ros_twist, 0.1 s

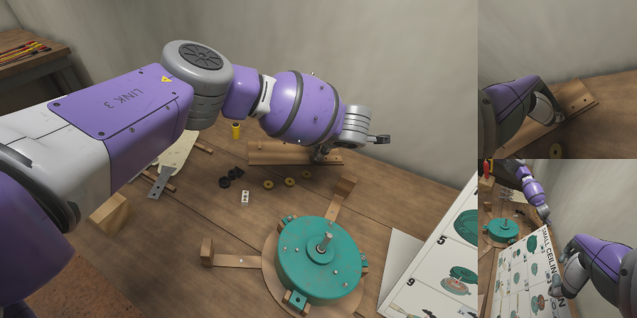R 463 -332 321, 0 0 -100, 61 79 0, 16, tips 17 25 106, 17 69 108, 6 44 74, -10 40 66. L 655 99 31, 4 2 -100, -84 -55 -5, 0, tips 15 -36 125, 16 -57 126, 7 -44 65, -10 -41 58. Base. Head 32 47. Camera 161 43 491, 58 36 -73, 53 -85 0

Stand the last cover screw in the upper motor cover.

right_twist: {linear: {x: 0.000, y: 0.000, z: 0.000}, angular: {x: 0.00, y: 0.00, z: 0.00}}
right_gripper: {position: 0.016}
right_thumb: {thumb_x: 0.000, thumb_y: 0.000, thumb_z: 0.000}
right_index: {index_x: 0.000, index_y: 0.000, index_z: 0.000}
right_middle: {middle_x: 0.000, middle_y: 0.000, middle_z: 0.000}
right_ring: {ring_x: 0.000, ring_y: 0.000, ring_z: 0.000}
left_twist: {linear: {x: -0.001, y: 0.000, z: 0.037}, angular: {x: 0.00, y: 0.00, z: 0.00}}
left_gripper: {position: 0.000}
left_thumb: {thumb_x: 0.000, thumb_y: 0.000, thumb_z: 0.000}
left_index: {index_x: 0.000, index_y: 0.000, index_z: 0.000}
left_middle: {middle_x: 0.000, middle_y: 0.000, middle_z: 0.000}
left_ring: {ring_x: 0.000, ring_y: 0.000, ring_z: 0.000}
cmd_vel: {linear: {x: 0.000, y: 0.000}, angular: {z: 0.00}}
head: {pan: 0.00, tilt: 0.00}
